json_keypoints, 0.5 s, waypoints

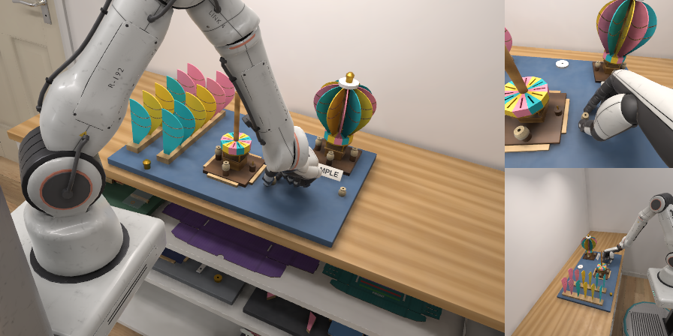R 521 -250 895, 22 39 -89, 87 -49 0, 5, tips 22 46 177, 23 83 179, 9 62 105, -14 57 94, -30 55 84. Base. Camera -405 -441 1613, 78 21 -59, 30 -95 5
{"arm": {"points": [494.0, -297.3, 1002.2, 509.8, -243.8, 895.2, 531.9, -256.2, 895.2], "thumb": [21.6, 45.8, 176.6], "index": [22.6, 83.3, 178.6], "middle": [8.9, 61.8, 105.3], "ring": [-14.2, 57.0, 93.7], "little": [-30.0, 55.2, 84.2]}, "base": [0.0, 0.0, 0.000]}

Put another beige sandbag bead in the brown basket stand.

{"arm": {"points": [494.3, -296.7, 1003.2, 511.7, -244.8, 896.0, 529.1, -254.6, 895.9], "thumb": [22.6, 56.0, 173.6], "index": [24.0, 74.1, 175.2], "middle": [8.9, 61.3, 99.3], "ring": [-14.2, 57.0, 88.6], "little": [-29.0, 55.2, 80.2]}, "base": [0.1, 0.1, 0.000]}
